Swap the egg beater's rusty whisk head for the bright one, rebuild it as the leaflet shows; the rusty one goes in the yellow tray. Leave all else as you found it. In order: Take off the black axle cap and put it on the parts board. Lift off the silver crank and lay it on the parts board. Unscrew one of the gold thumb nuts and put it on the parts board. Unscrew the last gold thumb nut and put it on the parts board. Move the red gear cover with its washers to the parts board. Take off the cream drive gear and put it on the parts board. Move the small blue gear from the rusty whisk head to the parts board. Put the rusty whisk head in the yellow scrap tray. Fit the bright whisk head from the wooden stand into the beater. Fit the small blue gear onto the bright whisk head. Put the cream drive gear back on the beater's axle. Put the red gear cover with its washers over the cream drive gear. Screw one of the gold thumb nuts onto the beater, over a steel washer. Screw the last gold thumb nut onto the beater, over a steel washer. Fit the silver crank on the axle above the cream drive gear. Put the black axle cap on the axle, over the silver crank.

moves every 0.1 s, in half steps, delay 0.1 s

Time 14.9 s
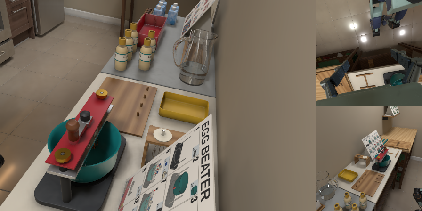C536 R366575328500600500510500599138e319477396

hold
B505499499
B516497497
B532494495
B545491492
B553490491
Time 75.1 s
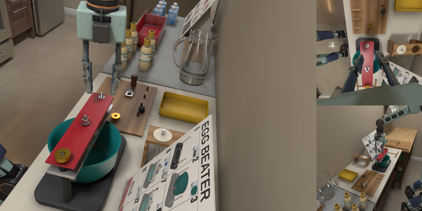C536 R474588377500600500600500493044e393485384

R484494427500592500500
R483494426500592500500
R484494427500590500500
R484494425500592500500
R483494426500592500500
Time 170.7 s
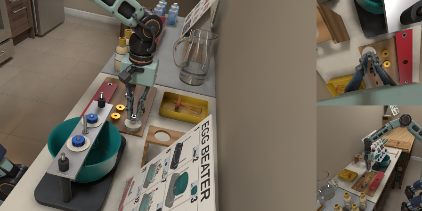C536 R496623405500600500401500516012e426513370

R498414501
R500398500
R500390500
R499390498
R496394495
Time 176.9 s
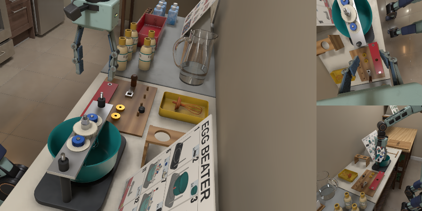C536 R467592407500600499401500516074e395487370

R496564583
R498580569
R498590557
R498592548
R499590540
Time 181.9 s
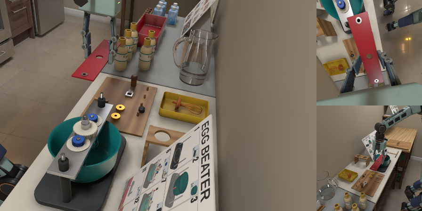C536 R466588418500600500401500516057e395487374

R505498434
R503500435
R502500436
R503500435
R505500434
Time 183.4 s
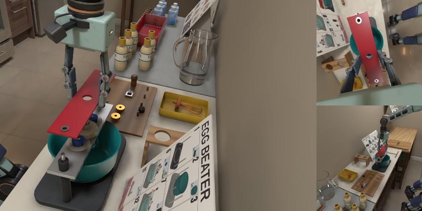C536 R469588368500600500401500516057e387486359

R502532480
R501530492
R500520497
R500510500
hold
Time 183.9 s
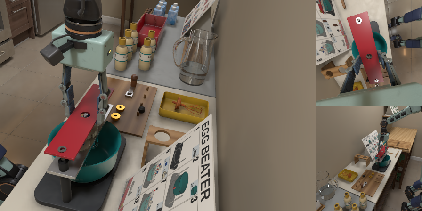C536 R470595362500600500401500516057e390488356

hold
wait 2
R500500500
R500502500
R500508500
R500512500
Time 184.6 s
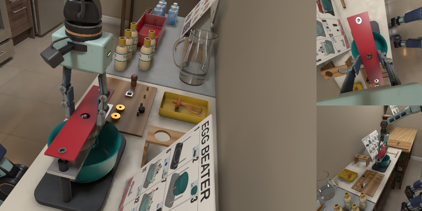C536 R470595362500600500401500516057e390488356

R500512500
R500512500
hold
hold
hold
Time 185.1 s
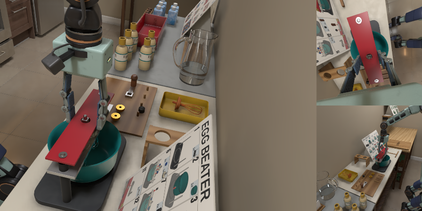C536 R470598362500600500401500516057e391489356

R498504501
R498508501
R498510501
R500508500
R497504500
hold
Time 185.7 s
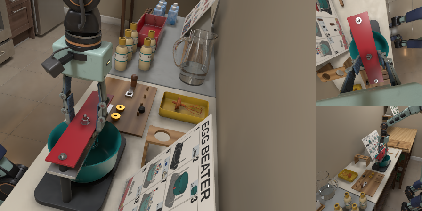C536 R470600362500600500401500516057e391489355

R500500500
R504500499
R502500499
R497500500
hold
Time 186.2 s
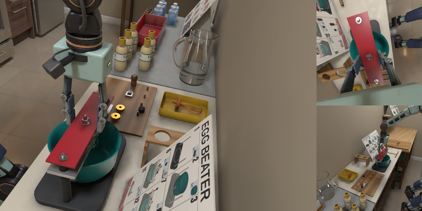C536 R470600362500600500401500516057e391490355

R500502500
R500504500
R500504500
R500502500
hold
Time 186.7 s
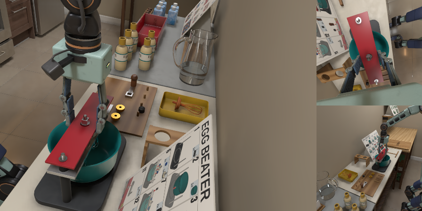C536 R469601362500600500401500516057e392490355

hold
R500502500500500500516
hold
hold
hold
hold
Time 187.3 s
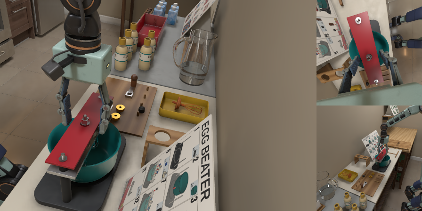C536 R469601362500600500401500516073e392490355

hold
R500494500
R500482500
R500462497500504500500
R498442491500512500500
R495440478500530500460
R494458461500554500460
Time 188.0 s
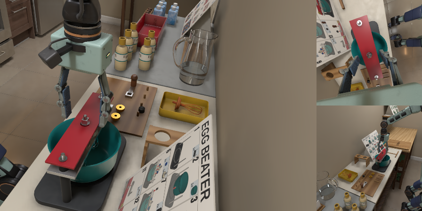C536 R469593361500600500402500520073e389488357

R492478450500572500460
R491492442500582500468
R490500438500584500500
R490504438500586500500
R490506441500582500500
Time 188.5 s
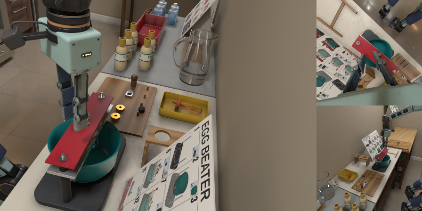C536 R467588346500600500441500580030e386486359

R491510445500576500500
R494514455500560500500e504508486
R497520474500536500500e504506486
R498516488500518500500
R497508497
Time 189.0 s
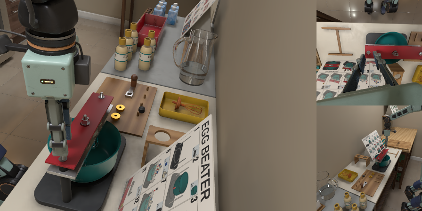C536 R465591335500600501489500599030e387487356

R500502500
hold
hold
hold
R501508502500506500482
R501516502500514500500
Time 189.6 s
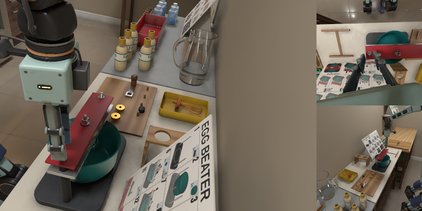C536 R465592335500600500493500600030e387487356

R501522502500514500500
R500524500500510500500
R500522500500506500500
R500518500
R500510500
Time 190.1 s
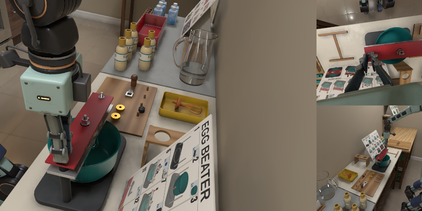C536 R466598335500600501502499600012e389489355

R503504500
hold
R503502500
hold
hold
hold
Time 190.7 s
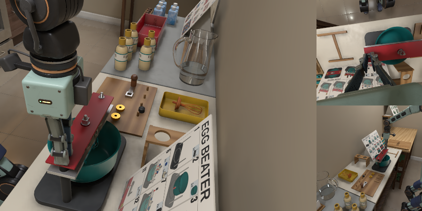C536 R466598335500600500502500600012e390489355

R503490500
R503476500500500500518
R502458509
R502450522
R507462549500502500500
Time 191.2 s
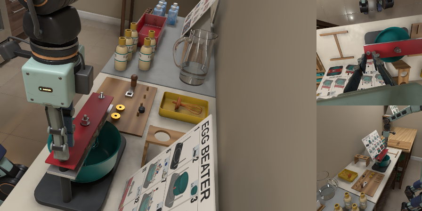C536 R466590337500600500502500600030e387487357

R513480572
R513496588500504500500
R514500595500504500500
R515500599500504500500
R516500601
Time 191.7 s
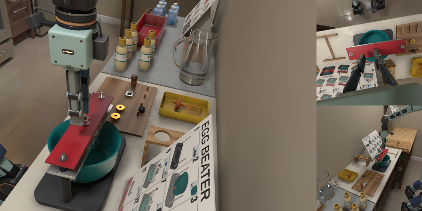C536 R470588360500600500505500600030e388485365

R516500598500504500500
R515502599
R515506594502504499500
R512510581
R509516555e519510505
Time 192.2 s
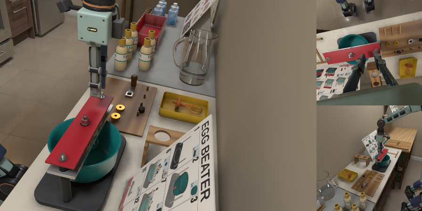C536 R473589385500600500509500600030e393486372

R505518527
R501512507
R500504503
hold
hold
R502508499501498502482
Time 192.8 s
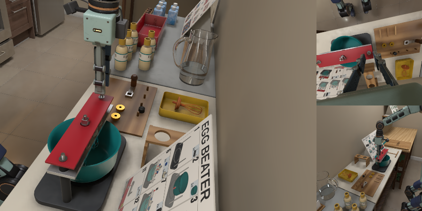C536 R474592389501600500508500600030e394487372

R500518500500494500500
R500524497500494500500
R499524498500496500500
R500522500
R500518500
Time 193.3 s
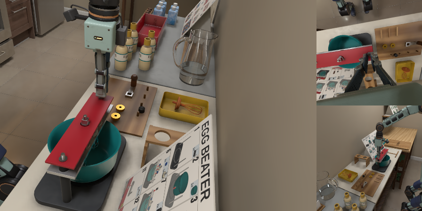C536 R474596389500600500505500600012e396488371

R500510500
R503504500
R504504499
R504504499
hold
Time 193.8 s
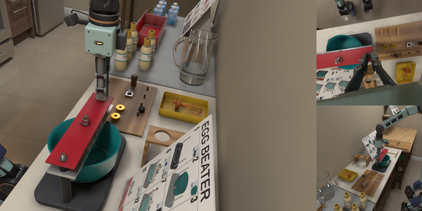C536 R474598389500600500505500600012e397489371

hold
hold
R503492500
R503476500500498500532
R502458509500494500500
R505454522500486500500
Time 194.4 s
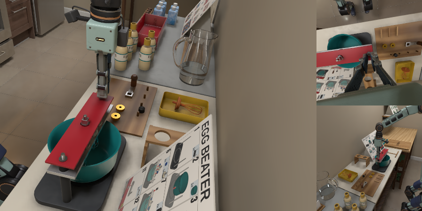C536 R475595389500600500504500600016e397488371

R513470547500470500500
R519494570498454501500
R522520583498442501500
R525540586500432500500
R520562574500430500500
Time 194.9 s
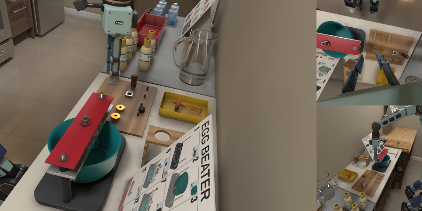C536 R479592405500600500465500594044e401491374

R516578560500432500500
R515588550502434499500e556546498
R513590544502436499500e554548497
R510586534502446499500e548546502
R507580528502456499500e541544505
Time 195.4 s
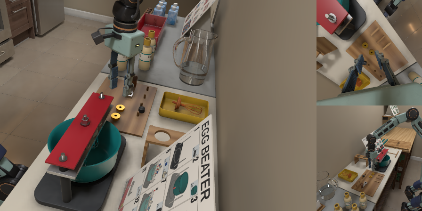C536 R483614420499600500417500556044e417503375

R506560516500474497500e529532504
R502538509499488498500
R498516501
R499506498
R502500499502502499500
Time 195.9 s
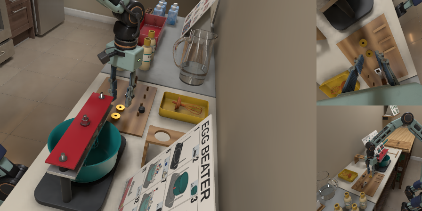C536 R483626423500600499409500540044e424510377

hold
R500500500
R500506500
R501514502
R501526502
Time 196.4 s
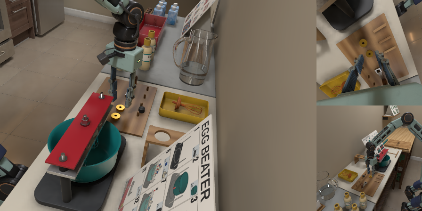C536 R484627423500600500409500541044e425511377

R501532502
R500528500
R501518502
R498510501
hold
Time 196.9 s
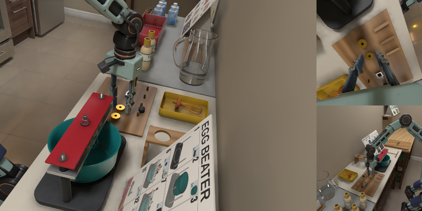C536 R484633424500600500409500541044e427514377

hold
R500498500500500500460
R500500500500500500460
R500500500500500500460
R500500500500500500465
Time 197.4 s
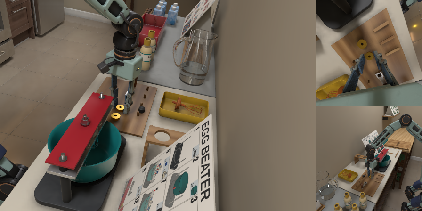C536 R484633424500600500409500541029e427514377

hold
hold
hold
hold
R500486500
R500468500500498500500
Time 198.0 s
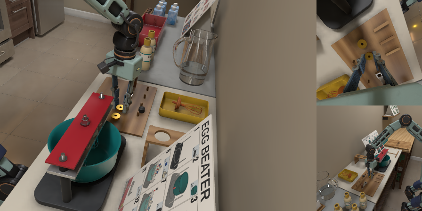C536 R484633424500600500409500541027e427514377

R498442494500494500500
R496422485500488500500
R490410469500474503500
R489410455500462503500
R487412446498454501500
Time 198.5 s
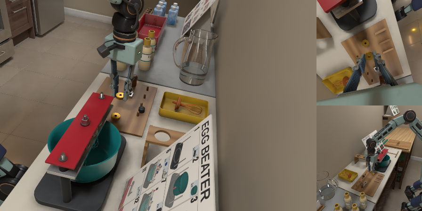C536 R483617420500600500405500531027e420506374

R484414443498450501500e453468453
R483418436500446503500
R481428427500446503500
R478442417501446502500
R476460411498446501500
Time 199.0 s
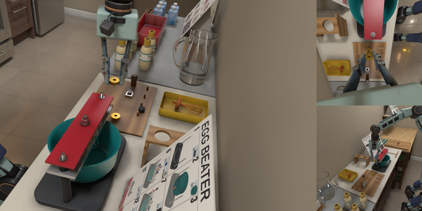C536 R479594404501600500401501484027e406496361

R476474403498446501500
R473486398500446503500
R474492400500450503500
R474494400498450501500e458502449
R474494397500448500500e457506445
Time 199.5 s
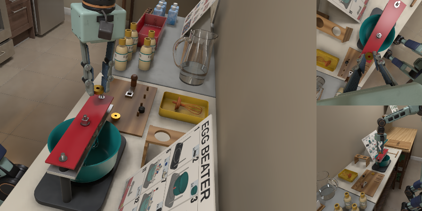C536 R472587375500600500423500436027e390493346

R474496397500450500500e458508449
R474498400498450501500e460512452
R474498402498450501500
R476498405498452501500
R477502413498456501500
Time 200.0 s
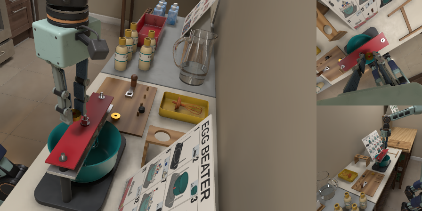C536 R465586348500600500461500408027e379496333

R483510439500470500500
R490514466500484500500
R497510487498492501500
hold
hold
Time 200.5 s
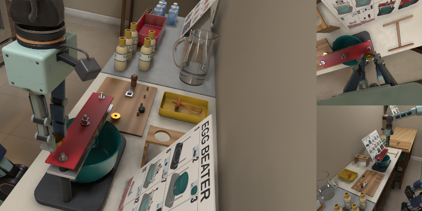C536 R462588336500600500480500402027e376499328

hold
R507504499
R515510496
R518512493
R515512493
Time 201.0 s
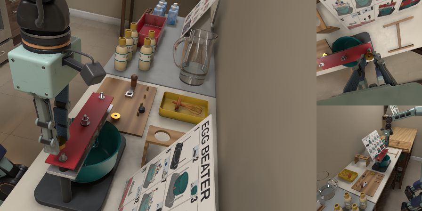C536 R464590336500600500481500402027e378500327

R509512495
R503512500
R501512502
R500514500
R500516500
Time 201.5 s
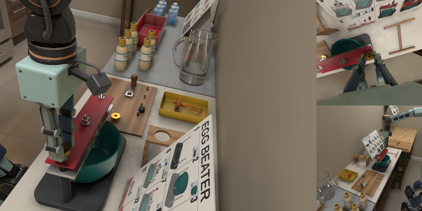C536 R466593335500600500481500402027e380502326

R500516500
hold
R500504500
hold
hold
R500504500500546500500
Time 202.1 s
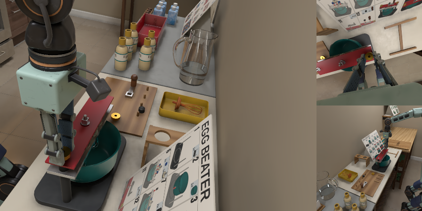C536 R465595335500600500481500402027e381503326

R500504500499594498500
R500502500499614498500
R500502500500614500500e505476535
R500502500500614500500
R500502500499612498500
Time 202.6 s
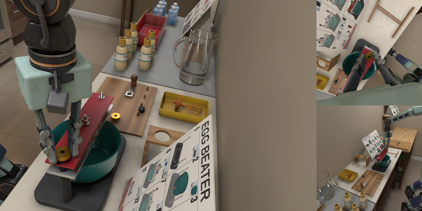C536 R466595335500600500413500450027e382497333

R500502500499612498500
R500502500500612500500
R500500500500612500500
R500500500499612498500e507488528
R500500500499612498500
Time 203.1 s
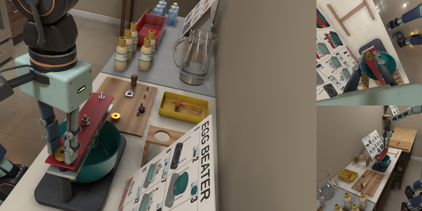C536 R466596335500600500420500560027e385492344

R500500500499612498500
R500500500499612498500
R498500501499610498500
R498500501499612498500
R498500501500612500500
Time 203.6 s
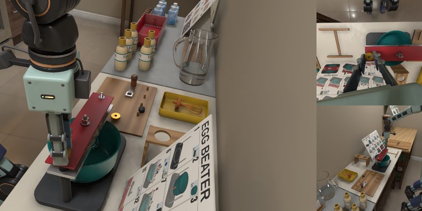C536 R466596335500600500501500600027e387489350

R498498501500612500500
R498498501500612500500e504496517
R500498503500612500500
R500498503500610500500
R500498503500610500500
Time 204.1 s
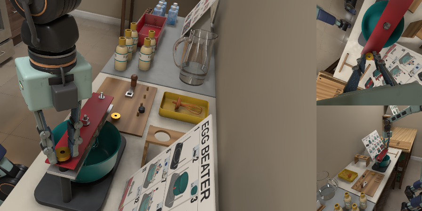C536 R466596335500600500592500540027e389488357

R500498503499612498500
R500498503499612498500
R500498503502612499500
R500498503502612499500
R501498502500612500500e503498513
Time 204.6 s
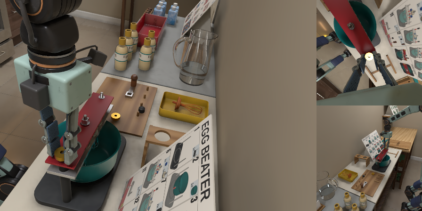C536 R465596335500600500586500449027e391487362

R503498503500612500500
R501496502499612498500
R503496503499612498500
R501496502499608498500
R501496502499580498500
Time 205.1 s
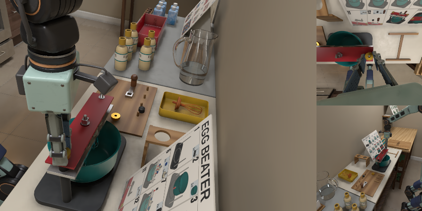C536 R465596335500600500499500400027e393487366

R501498502500550500500e509500521
R501498502500538500500e521504545
R503498503500534500500e531508568
R503498503500534500500e537514576
R503498503500534500500e541522578
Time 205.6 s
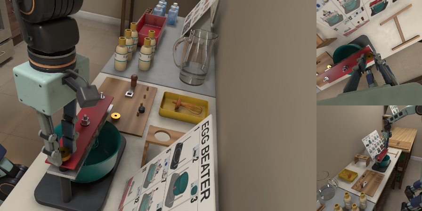C536 R465596335500600500455500411027e398488375

R503496503499524498500e530518558
R503494503499510498500
hold
hold
R503496503500500500514
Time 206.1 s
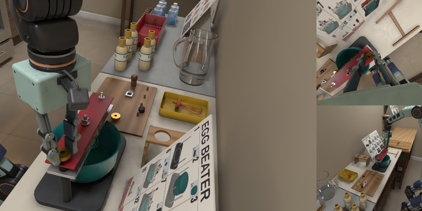C536 R465596335500600500442500419027e404492387

hold
hold
R499500498500498500500
R499502498500488500500
R499502498500448500500
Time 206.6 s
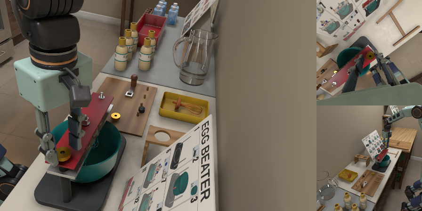C536 R466596335500600500445500417041e403491387

R499500498500410500500
R500500500500390500500
R500500500500388500500
R500500500500388500500
R500498500500390500500
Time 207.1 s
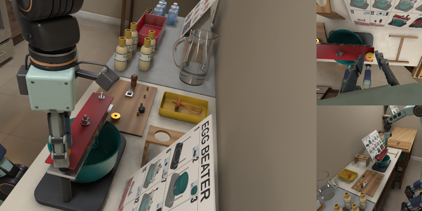C536 R466596335500600500527500404041e401490382

R500500500500388500500
R500500500500390500500
R500500500500390500500
R500500500500388500500
R500500500500388500500
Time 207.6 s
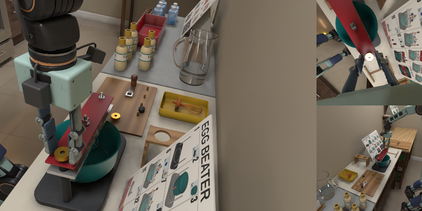C536 R466596335500600500599500485041e397488375

R500500500500388500500
R500500500500388500500
R499500498500388500500
R500500500500386500500
R500500500498388501500
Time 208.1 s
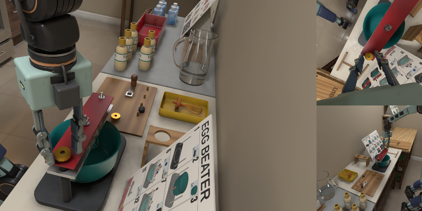C536 R465596335500600500562500578041e395487370

R500500500498390501500
R500500500500390500500
R500500500500388500500
R500500500500390500500
R500502500500388500500
